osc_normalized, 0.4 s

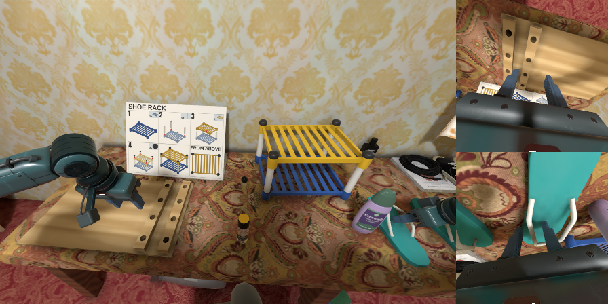R 505 -529 35, 45 15 -88, -31 95 1, 38. L 400 290 163, 26 0 -97, -1 100 0, 50. Base. Camera 116 7 562, 80 6 -60, 8 -100 0

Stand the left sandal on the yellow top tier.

[0.000, -0.001, -0.002, 0.000, 0.000, 0.000, 0.97, 0.000, 0.000, 0.000, 0.000, 0.000, 0.000, 0.10, 0.000, 0.000, 0.000]
